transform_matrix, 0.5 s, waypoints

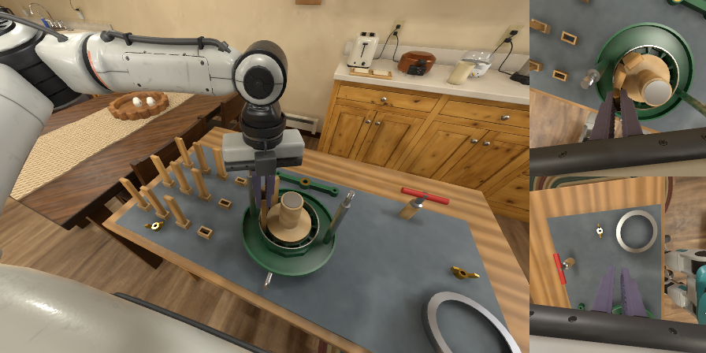R 380 -330 313, 0 0 -100, -93 36 0, 12. L 383 100 188, -1 0 -100, 41 -91 0, 10. Base. Head 17 46. Camera 147 24 521, 67 21 -72, 29 -96 0
right matrix: -0.356 -0.935 -0.003 0.380 -0.935 0.356 0.001 -0.330 0.000 0.003 -1.000 0.313; gripper: 0.012
left matrix: 0.914 0.406 -0.010 0.383 0.406 -0.914 -0.002 0.100 -0.010 -0.002 -1.000 0.188; gripper: 0.010
base: 0.000 0.000 0.000
head: 0.299 0.800

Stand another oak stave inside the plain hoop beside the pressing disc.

right matrix: -0.356 -0.935 0.001 0.380 -0.935 0.356 -0.002 -0.329 0.002 -0.002 -1.000 0.313
left matrix: 0.914 0.407 -0.002 0.383 0.407 -0.914 0.000 0.100 -0.002 -0.001 -1.000 0.178; gripper: 0.025
base: 0.000 0.000 0.001
